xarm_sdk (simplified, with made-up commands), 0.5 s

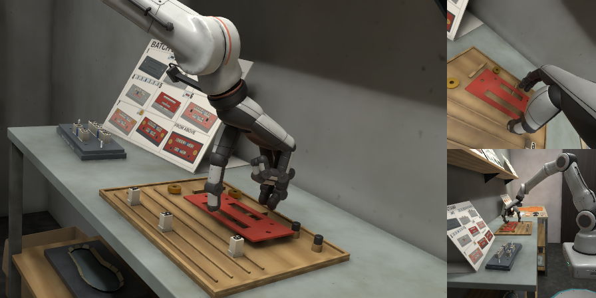R 572 -384 59, -6 -6 -100, 100 -2 -6, 100, tips 21 5 177, 33 127 178, 9 127 178, -14 57 94, -30 55 85. Base. Camera 15 -1037 388, 58 76 -27, 81 -58 12
arm.set_servo_cartesian([572.3, -384.3, 59.4, -176.4, 3.7, 89.0])
arm.set_gripper_position(624)
arm.move_thumb(21.1, 5.5, 176.7)
arm.move_index(33.4, 126.8, 178.1)
arm.move_middle(9.1, 126.9, 177.7)
arm.move_ring(-13.8, 57.1, 93.7)
arm.move_little(-30.0, 54.9, 84.7)
base.move(0.0, 0.0, 0.0)

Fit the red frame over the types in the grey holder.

arm.set_servo_cartesian([580.0, -392.1, 55.8, -180.7, 4.0, 88.7])
arm.set_gripper_position(626)
arm.move_thumb(21.2, 5.5, 176.7)
arm.move_index(33.5, 127.0, 178.0)
arm.move_middle(9.1, 127.3, 177.9)
arm.move_ring(-13.9, 57.2, 93.8)
arm.move_little(-29.6, 54.9, 84.7)
